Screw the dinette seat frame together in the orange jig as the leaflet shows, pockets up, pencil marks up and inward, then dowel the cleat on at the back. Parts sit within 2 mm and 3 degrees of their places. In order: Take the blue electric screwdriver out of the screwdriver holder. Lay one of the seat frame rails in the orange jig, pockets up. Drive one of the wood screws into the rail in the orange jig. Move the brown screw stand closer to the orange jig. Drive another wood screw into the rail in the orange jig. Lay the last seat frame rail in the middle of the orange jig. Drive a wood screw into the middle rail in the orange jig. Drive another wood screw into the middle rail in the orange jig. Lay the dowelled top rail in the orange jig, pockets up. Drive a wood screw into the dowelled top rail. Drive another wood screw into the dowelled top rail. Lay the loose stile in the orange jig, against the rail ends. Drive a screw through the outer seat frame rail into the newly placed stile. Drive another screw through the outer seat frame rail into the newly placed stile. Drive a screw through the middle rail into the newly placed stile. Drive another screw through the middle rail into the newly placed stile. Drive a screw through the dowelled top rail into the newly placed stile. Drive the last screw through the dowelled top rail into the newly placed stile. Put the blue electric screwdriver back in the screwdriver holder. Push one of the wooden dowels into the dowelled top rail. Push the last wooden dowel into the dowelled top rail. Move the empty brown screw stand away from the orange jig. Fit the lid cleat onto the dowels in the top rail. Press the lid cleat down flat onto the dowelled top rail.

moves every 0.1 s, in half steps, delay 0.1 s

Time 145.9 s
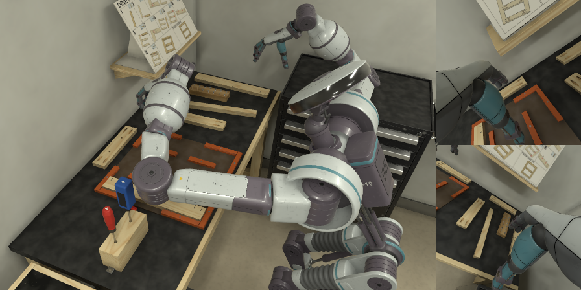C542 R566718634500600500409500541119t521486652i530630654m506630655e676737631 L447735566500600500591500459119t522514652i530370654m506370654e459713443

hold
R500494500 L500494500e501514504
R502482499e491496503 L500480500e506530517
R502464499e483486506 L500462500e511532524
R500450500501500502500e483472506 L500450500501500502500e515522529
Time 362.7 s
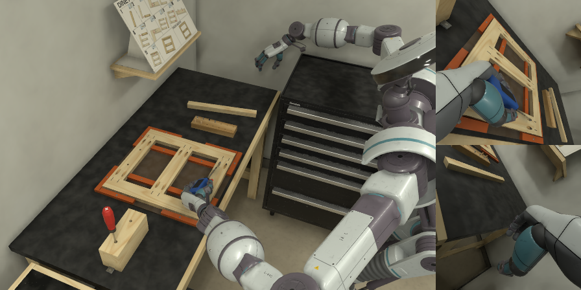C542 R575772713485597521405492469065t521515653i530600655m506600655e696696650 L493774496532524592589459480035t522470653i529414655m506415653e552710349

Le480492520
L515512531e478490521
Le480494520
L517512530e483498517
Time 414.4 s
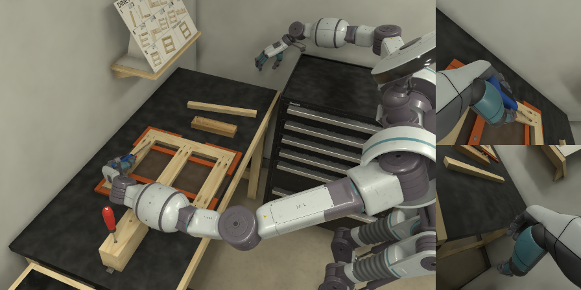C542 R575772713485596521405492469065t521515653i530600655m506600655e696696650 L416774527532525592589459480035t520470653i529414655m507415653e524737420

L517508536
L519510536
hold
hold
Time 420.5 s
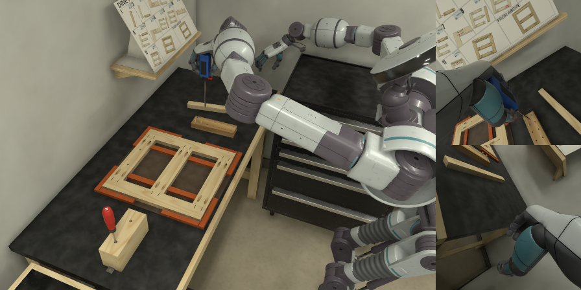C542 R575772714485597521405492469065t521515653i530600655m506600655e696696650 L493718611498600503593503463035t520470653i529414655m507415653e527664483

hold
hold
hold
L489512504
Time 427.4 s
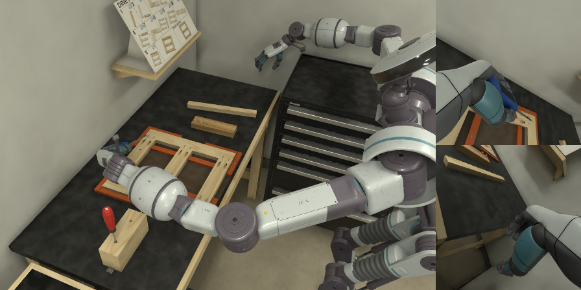C542 R575772714485597521405492469065t521515653i530600655m506600655e696696650 L409759521531531590590461482035t519470653i529414655m507414653e520726417

L473560495511500494500
L491548505
L501528508
L501510504
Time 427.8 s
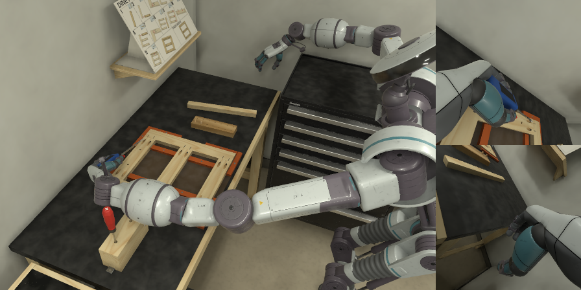C542 R575773714485597521405492469065t521515653i530600655m506600655e696696650 L406769520532525591589460480035t519470653i529414655m507414653e520729430

hold
hold
L501498502
hold
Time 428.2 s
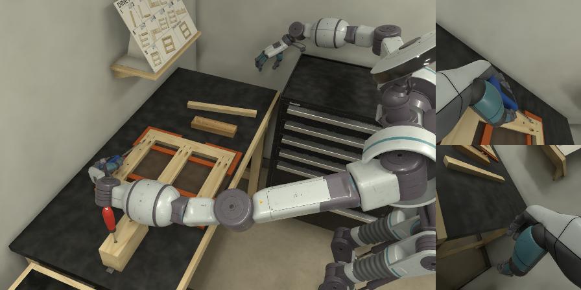C542 R575772714485597521405492469065t521515653i530600655m506600655e696696650 L406769521532526591589460480035t519470653i529414655m507414653e520729430

hold
L501498502
hold
hold
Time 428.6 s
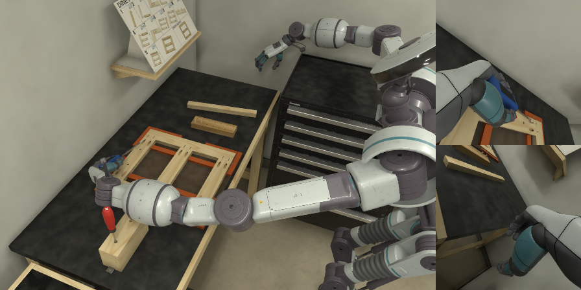C542 R575772714485597521405492469065t521515653i530600655m506600655e696696650 L406769521532526591589460480035t519470653i529414655m507414653e520729430

hold
L502506506
L505514513
L509518520
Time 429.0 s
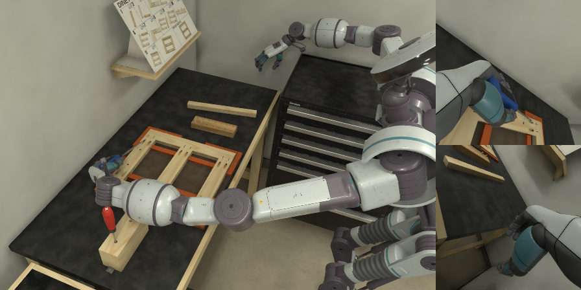C542 R575772714485597521405492469065t521515653i530600655m506600655e696696650 L406770522532526591589460480035t519470653i529414655m507414653e520730431

L511512526
L514508533
L516508539
L515508537e501504508
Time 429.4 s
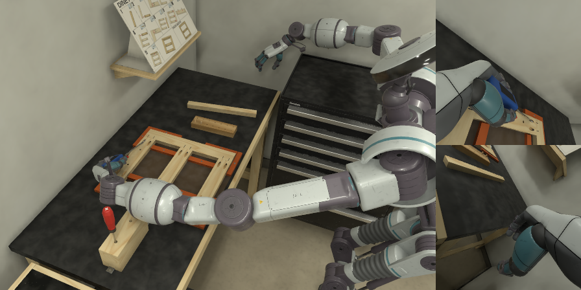C542 R575772714485597521405492469065t521515653i530600655m506600655e696696650 L408773528532526591589460480035t519470653i529414655m507414653e521732433

L513506529e500502506
L513506529e500504506
L513508531500502500500e501506508
L513506531e502504510
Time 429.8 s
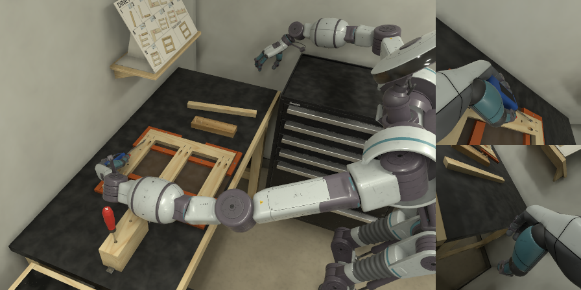C542 R575772713485597521405492469065t521515653i530600655m506600655e696696650 L409774529531525591589460481035t519470653i529414655m507415653e521732432

Le502504510
L514504533
hold
L515506535
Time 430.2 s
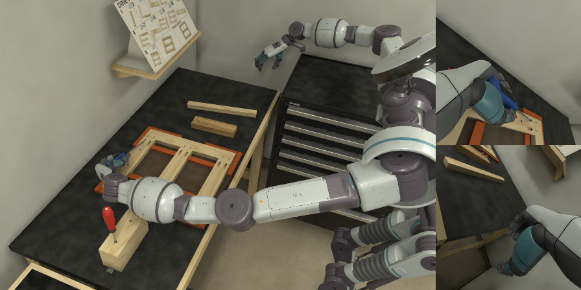C542 R575772713485597521405492469065t521515653i530600655m506600655e696696650 L409774530532526591589460480035t519470653i529414655m507415653e521732433

L517508534
L517508536
hold
L517508536
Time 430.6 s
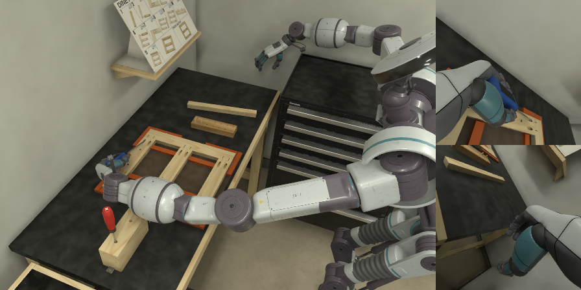C542 R575772713485597521405492469065t521515653i530600655m506600655e696696650 L409774530532525591589459480035t519470653i529414655m507415653e521732433

hold
L517508536
L517508536
L517510536
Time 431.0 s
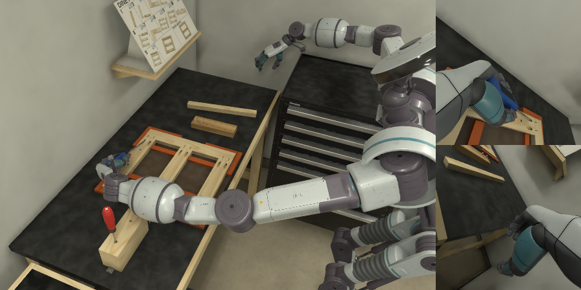C542 R575772713485597521405492469065t521515653i530600655m506600655e696696650 L410774530531525591589459481035t520470653i529414655m507415653e521732432

L517510536
hold
L518508538
hold
